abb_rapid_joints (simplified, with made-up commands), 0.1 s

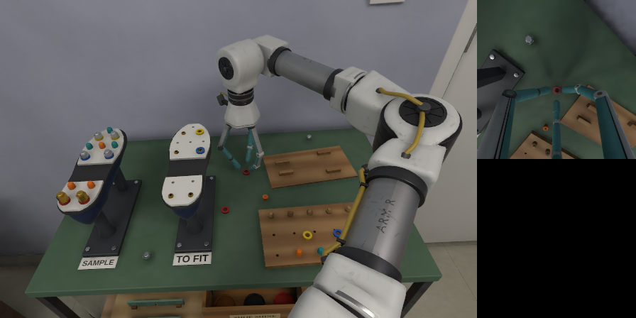R joints 125 39 -101 80 -78 92 -60, 677 -171 35, -1 0 -100, 17 -99 0, 27, tips 0 -20 200, 18 10 200, -17 10 199. Torso joints 125. Base. Camera 87 -177 590, 74 3 -67, -2 -100 -6
MoveAbsJ [125.2,39.4,-100.5,80.2,-78.0,92.3,-59.7], v10, fine, tool0;
g_MoveTo 27.5;
Set_thumb [0.0,-20.1,199.7];
Set_index [17.8,10.1,199.7];
Set_middle [-17.0,10.2,199.2];
Set_torso [125.4];
Set_base [0.0,0.0,0.0];

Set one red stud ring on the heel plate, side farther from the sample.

MoveAbsJ [123.3,39.9,-100.8,81.3,-79.2,90.2,-59.3], v150, fine, tool0;
g_MoveTo 27.7;
Set_thumb [0.0,-19.6,199.5];
Set_index [17.6,10.1,199.7];
Set_middle [-16.9,10.3,199.3];
